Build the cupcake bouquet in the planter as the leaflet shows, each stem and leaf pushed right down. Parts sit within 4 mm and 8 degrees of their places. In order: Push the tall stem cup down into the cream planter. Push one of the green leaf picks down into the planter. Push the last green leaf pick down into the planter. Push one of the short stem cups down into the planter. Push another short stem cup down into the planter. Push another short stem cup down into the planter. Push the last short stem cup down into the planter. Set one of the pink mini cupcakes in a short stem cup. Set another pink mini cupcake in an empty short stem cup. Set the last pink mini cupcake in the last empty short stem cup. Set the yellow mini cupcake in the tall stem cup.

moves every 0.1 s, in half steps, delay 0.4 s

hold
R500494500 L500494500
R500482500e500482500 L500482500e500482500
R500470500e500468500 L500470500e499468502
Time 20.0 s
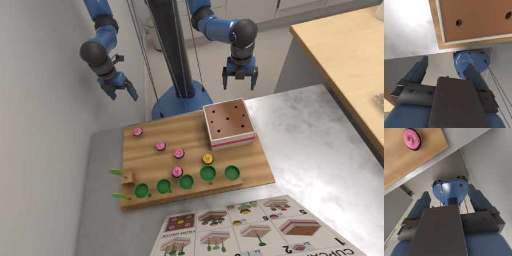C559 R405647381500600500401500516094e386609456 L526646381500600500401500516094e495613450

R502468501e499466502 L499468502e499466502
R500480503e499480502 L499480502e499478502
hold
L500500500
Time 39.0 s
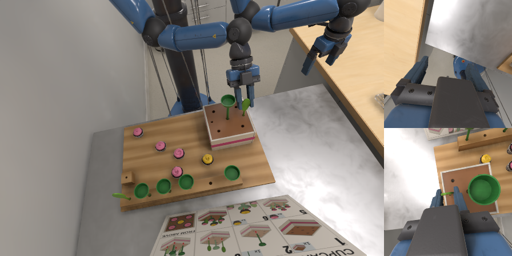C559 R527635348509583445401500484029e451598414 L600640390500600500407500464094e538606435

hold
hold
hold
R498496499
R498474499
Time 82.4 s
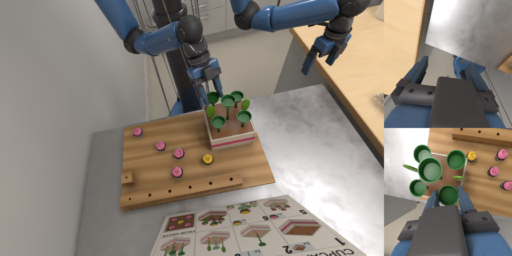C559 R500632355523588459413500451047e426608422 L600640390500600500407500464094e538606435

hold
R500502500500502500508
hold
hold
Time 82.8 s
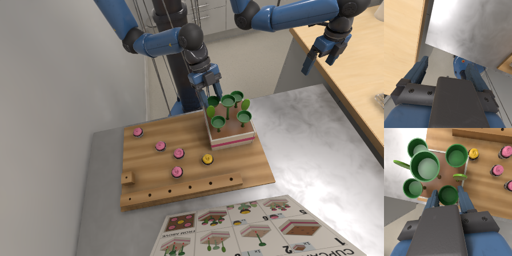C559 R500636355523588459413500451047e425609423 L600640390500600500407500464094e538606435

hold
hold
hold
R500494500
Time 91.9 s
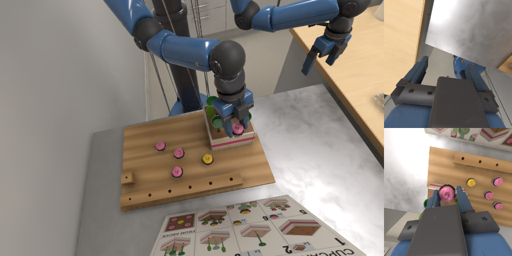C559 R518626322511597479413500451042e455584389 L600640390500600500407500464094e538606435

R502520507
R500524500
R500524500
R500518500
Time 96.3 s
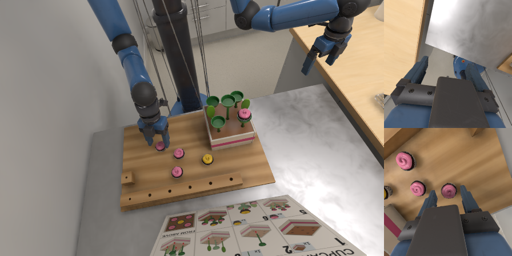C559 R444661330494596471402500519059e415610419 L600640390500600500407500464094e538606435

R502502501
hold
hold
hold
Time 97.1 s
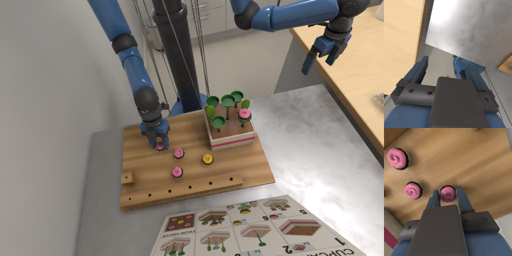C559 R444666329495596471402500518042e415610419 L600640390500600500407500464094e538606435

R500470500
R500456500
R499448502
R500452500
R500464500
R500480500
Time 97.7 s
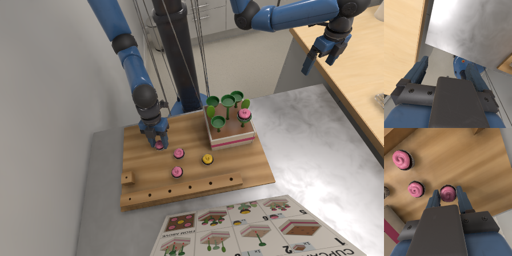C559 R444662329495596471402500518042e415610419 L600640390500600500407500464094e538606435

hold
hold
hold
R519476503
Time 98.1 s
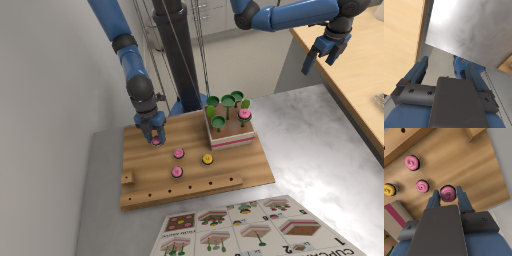C559 R444653329495596471402500518042e415609419 L600640390500600500407500464094e538606435

R541452504
R561446505
R577450505
R586452504
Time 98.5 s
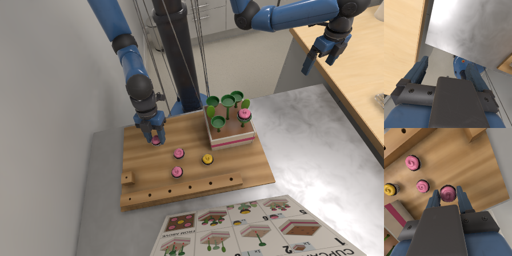C559 R444652330494596472402500519042e415609418 L600640390500600500407500464094e538606435

R586454504
R584456506
R584456506
R586456507
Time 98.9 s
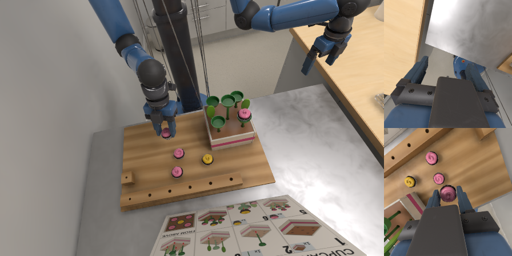C559 R459640331494596471402500518042e421608413 L600640390500600500407500464094e538606435

R586460507
R589468507
R589476507
R576490506
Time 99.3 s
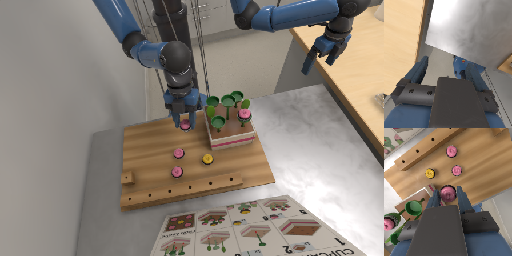C559 R478631332494596471402500519042e431603406 L600640390500600500407500464094e538606435

R554504507
R527516505
R509522502
R500524500
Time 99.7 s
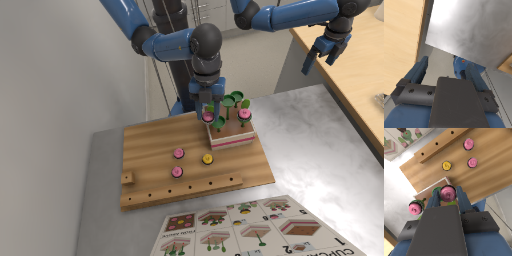C559 R497624333494596471402500519042e444597401 L600640390500600500407500464094e538606435

R498522499
R497518500500502500500
R500512500
R500506500
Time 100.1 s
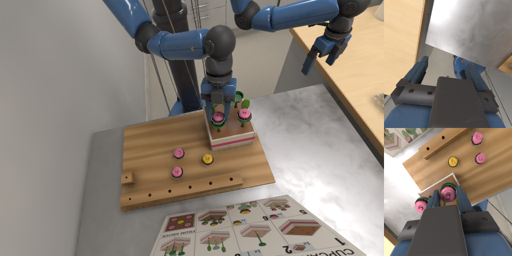C559 R503628334494596471402500519042e448594400 L600640390500600500407500464094e538606435

hold
hold
hold
R500500500500500500510
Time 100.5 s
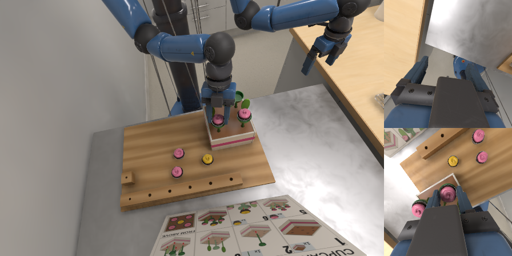C559 R503632334494596471402500519042e447595401 L600640390500600500407500464094e538606435

hold
hold
hold
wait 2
R499496502
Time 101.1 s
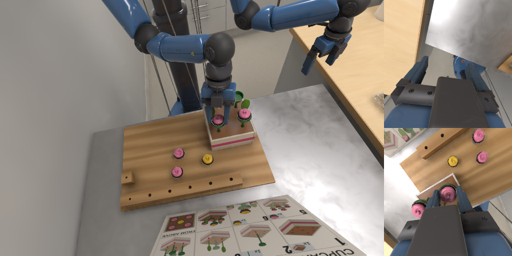C559 R503632334494596471402500519046e447595401 L600640390500600500407500464094e538606435

R499474502
R497454497
R490452484
R477466468498500499507
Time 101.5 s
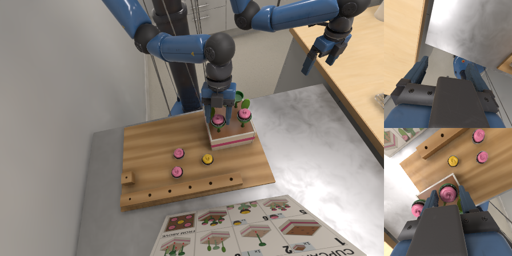C559 R503632334494596471402500519052e447595401 L600640390500600500407500464094e538606435

R459498450497500500500
R443534441
R433562452497500500500
R433576467
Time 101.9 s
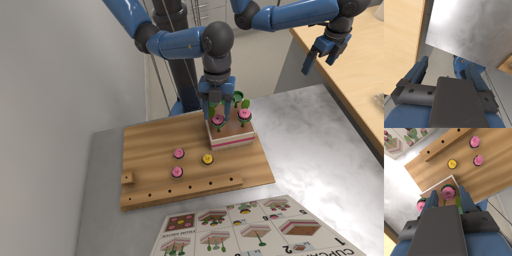C559 R501623331494596471402500519052e448594399 L600640390500600500407500464094e538606435

R432580484497500500500
R429578497496500502500
R425576505
R422570505497500500500
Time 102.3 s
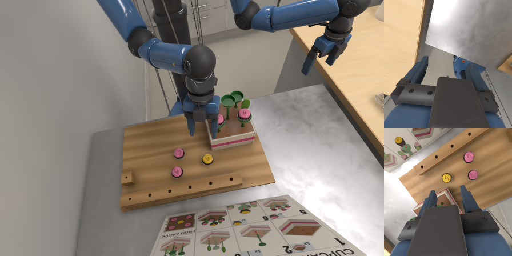C559 R489632320494595469402500519059e442595396 L600640390500600500407500464094e538606435

R432558503497500500500
R448546500497500500500
R473526498
hold
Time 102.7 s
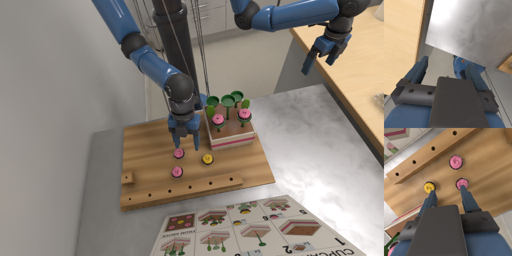C559 R473650320494594468402500519059e432602402 L600640390500600500407500464094e538606435

R502498501
hold
R499502502
R499512502
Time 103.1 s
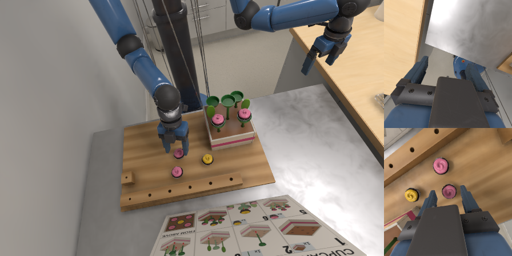C559 R463658320494594466402500519059e425605407 L600640390500600500407500464094e538606435

R499522504
R500528503
R499528502
R500524500
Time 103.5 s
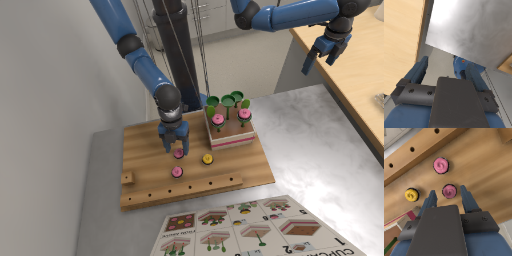C559 R463658320494594466402500519059e425605407 L600640390500600500407500464094e538606435

R500518500500500500483
hold
R499502502
hold
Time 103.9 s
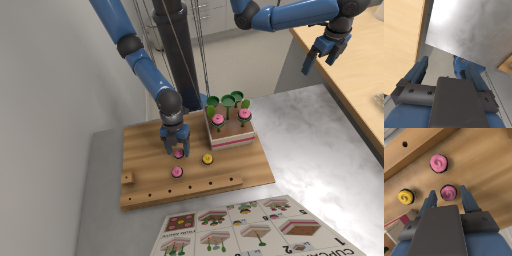C559 R463664320493594466402500519059e425605408 L600640390500600500407500464094e538606435

hold
hold
hold
hold
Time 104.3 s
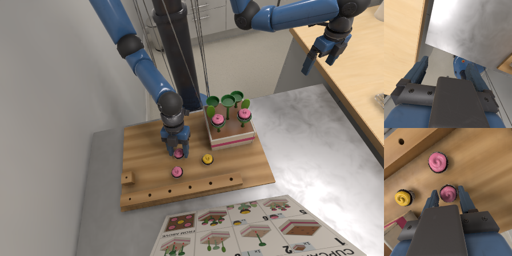C559 R463666320493594466402500519043e425605408 L600640390500600500407500464094e538606435

R500496500
R500486500
R500472500
R500456500
R500448500
R500452500
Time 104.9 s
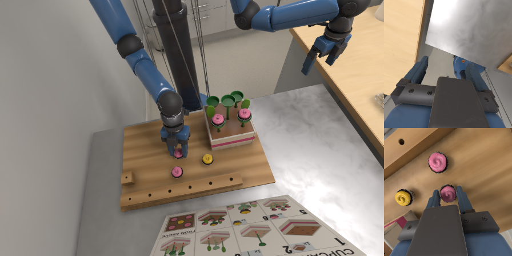C559 R463665320494594466402500519042e425605408 L600640390500600500407500464094e538606435

R499464502
R499480502
R500494500
hold
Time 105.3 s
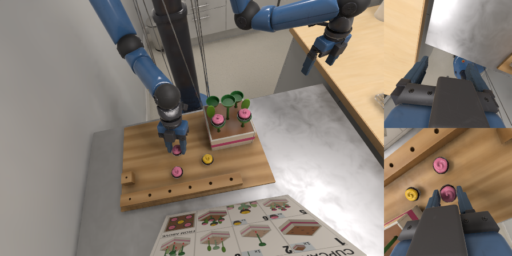C559 R463656320494594466402500519042e425605408 L600640390500600500407500464094e538606435

hold
R504458495
R509416489
R525402492
R543408499
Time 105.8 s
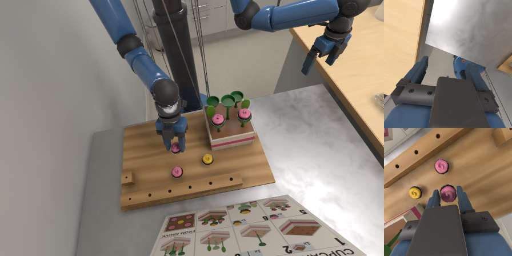C559 R463652320494594466402500519042e425605408 L600640390500600500407500464094e538606435

R562418508
R575428516
R582442527
R587452534
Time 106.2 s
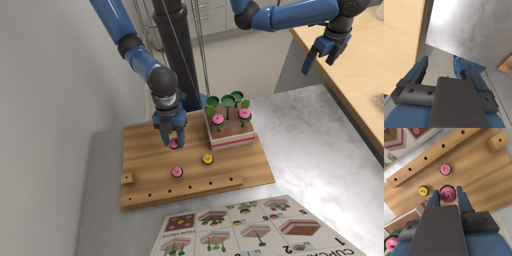C559 R466638319494594466402500519042e428603404 L600640390500600500407500464094e538606435

R589460541
R590466545
R589474549
R588480554
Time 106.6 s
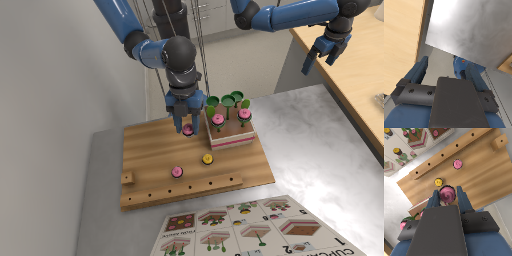C559 R481622322493594466402500519042e438598399 L600640390500600500407500464094e538606435

R587484558
R583488563
R574496570
R559506573
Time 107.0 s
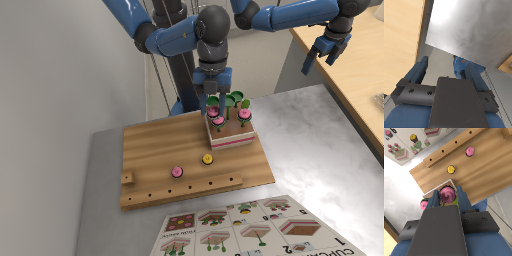C559 R501615332493594466402500519042e450593399 L600640390500600500407500464094e538606435

R524524565
R493540552
R483552533
R489554517
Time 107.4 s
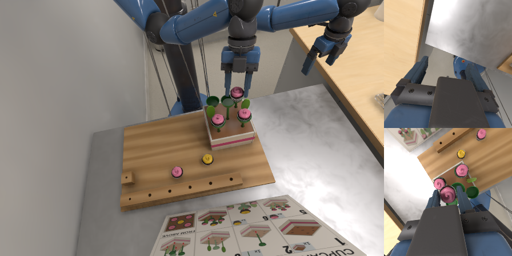C559 R520612346493594466402500519042e460588404 L600640390500600500407500464094e538606435

R495546506
R499532502
R500524500
R500522500
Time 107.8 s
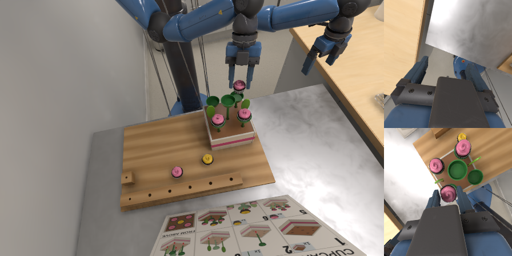C559 R521620358493594466402500519042e458592410 L600640390500600500407500464094e538606435

R499518502
R499512502
hold
hold
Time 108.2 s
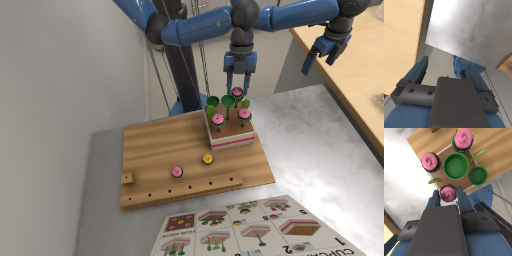C559 R521629358493594466402500519042e455595412 L600640390500600500407500464094e538606435

hold
R500500500500500500510
hold
hold
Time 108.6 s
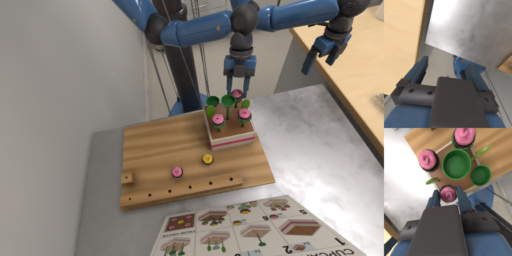C559 R521631358493594466402500519042e455595412 L600640390500600500407500464094e538606435

hold
hold
hold
R500486500
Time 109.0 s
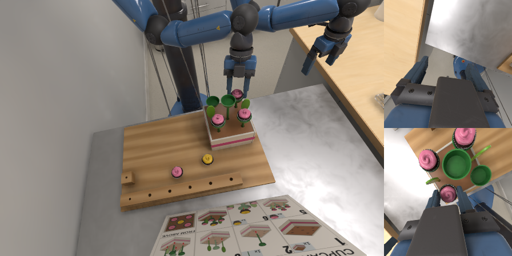C559 R521632358493594466402500519050e455595412 L600640390500600500407500464094e538606435

R500462500
R493444489
R484436473
R470446449500500500507
R457468424
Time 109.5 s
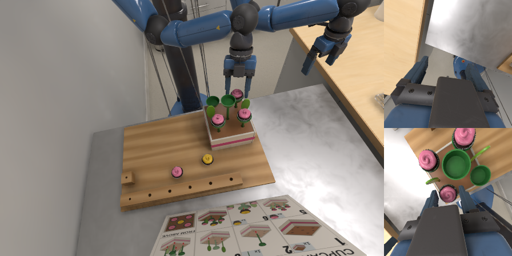C559 R521631358493594466402500519052e455595412 L600640390500600500407500464094e538606435

R447494411
R443514410
R439530414
R438538421
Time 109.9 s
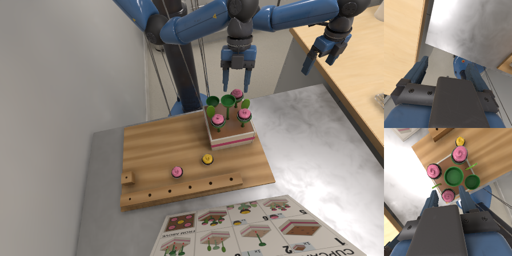C559 R517618352494594466402500519052e456593408 L600640390500600500407500464094e538606435

R434544429
R432548435
R428552439
R426554445
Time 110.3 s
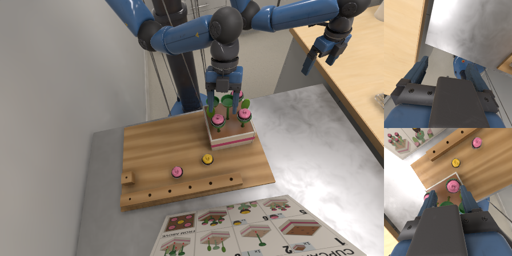C559 R505620333494594467402500519059e451593400 L600640390500600500407500464094e538606435

R425560450
R424560454
R426562458
R427566462
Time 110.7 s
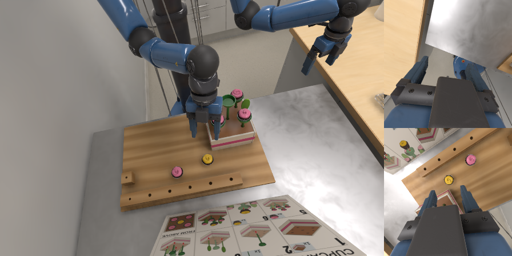C559 R490631318494594467402500519059e443595396 L600640390500600500407500464094e538606435

R437564466
R454558474
R472542484
hold
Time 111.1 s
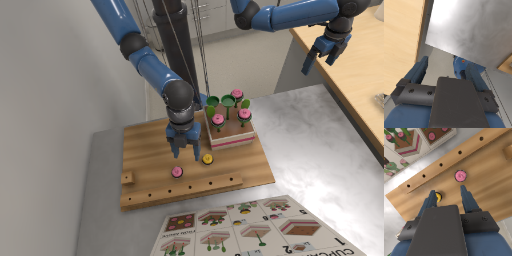C559 R473645307494594467402500519059e434597394 L600640390500600500407500464094e538606435

hold
R502498501
hold
R499506502
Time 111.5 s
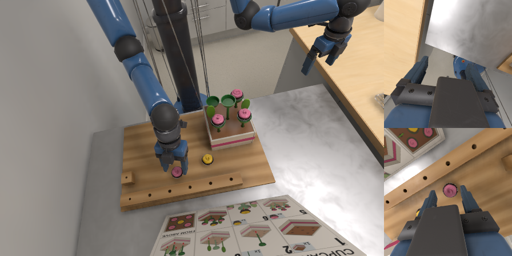C559 R463658301494594467402500519059e430598392 L600640390500600500407500464094e538606435

R497516503
R499526504
R500530503
R500526500
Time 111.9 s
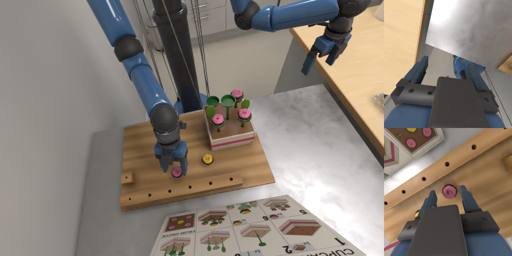C559 R462658301494594466402500519059e430598392 L600640390500600500407500464094e538606435

R498520499
R500512500500500500483
hold
R502500501
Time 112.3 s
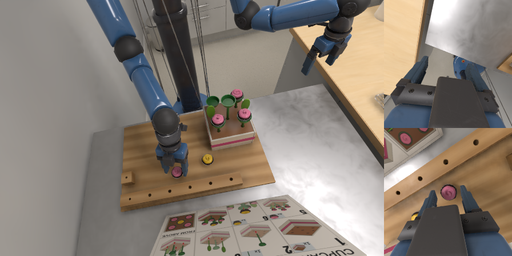C559 R462663302494594466402500519059e430598392 L600640390500600500407500464094e538606435

R499500502
R499500502
hold
hold
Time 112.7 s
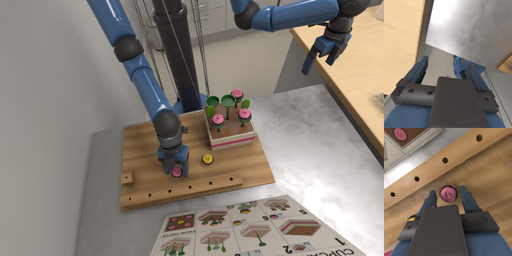C559 R462666302494594466402500519059e430597392 L600640390500600500407500464094e538606435

hold
R500492500
R500480500
R500464500
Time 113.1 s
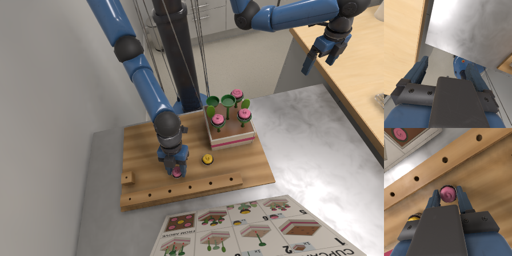C559 R462666302494594466402500519043e430597392 L600640390500600500407500464094e538606435

R499450502
R499448502
R500458500
R500472500
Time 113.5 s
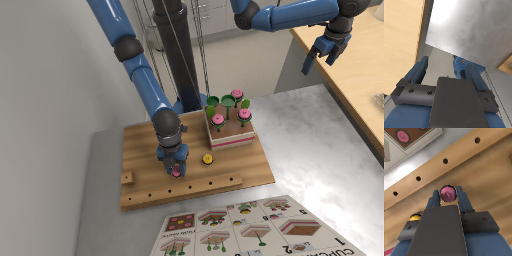C559 R462663302494594466402500519043e430598392 L600640390500600500407500464094e538606435

hold
hold
R500500500
hold
